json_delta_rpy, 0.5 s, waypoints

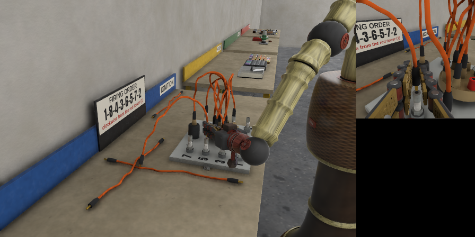R 649 134 138, 35 -93 -14, -94 -35 0, 13. Base. Camera 787 1130 572, -2 -93 -37, -100 2 1

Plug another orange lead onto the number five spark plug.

{"arm": {"position": {"x": -0.5, "y": -2.1, "z": 1.0}, "grip": 0.00}, "base": {"forward": 0.2, "left": 0.0, "turn_left": 0.0}}
